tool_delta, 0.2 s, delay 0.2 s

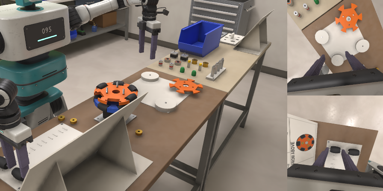R -343 614 625, 0 100 0, -84 0 55, 55. L 43 468 1284, 0 100 0, 55 0 -84, 87. Base. Camera 1520, 3 48 88, 100 -6 0

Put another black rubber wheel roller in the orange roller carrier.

R500500508500500500479 L500500500 B500500500
